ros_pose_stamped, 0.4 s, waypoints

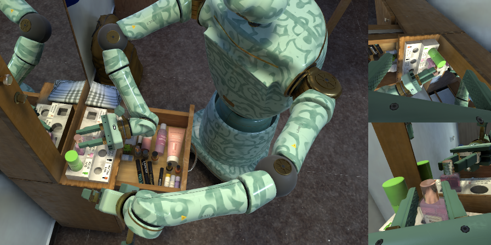R 685 -163 232, 92 -39 1, -39 -92 0, 36. L 740 97 358, 14 -60 -78, 59 -58 56, 110. Base. Camera 801 358 1133, -39 -35 -85, -75 65 8
right_pose: {position: {x: 0.6854, y: -0.1631, z: 0.2321}, orientation: {x: 0.689, y: -0.139, z: 0.698, w: 0.141}}
right_gripper: {position: 0.0365}
left_pose: {position: {x: 0.7404, y: 0.0965, z: 0.3580}, orientation: {x: 0.889, y: 0.319, z: -0.037, w: 0.327}}
left_gripper: {position: 0.1095}
base: {forward: 0.0000, left: 0.0000, turn_left: 0.000}

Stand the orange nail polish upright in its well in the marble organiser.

right_pose: {position: {x: 0.6724, y: -0.1569, z: 0.2314}, orientation: {x: 0.688, y: -0.144, z: 0.697, w: 0.140}}
right_gripper: {position: 0.0771}
left_pose: {position: {x: 0.7401, y: 0.0961, z: 0.3588}, orientation: {x: 0.890, y: 0.318, z: -0.035, w: 0.326}}
left_gripper: {position: 0.1100}
base: {forward: 0.0003, left: -0.0001, turn_left: 0.000}
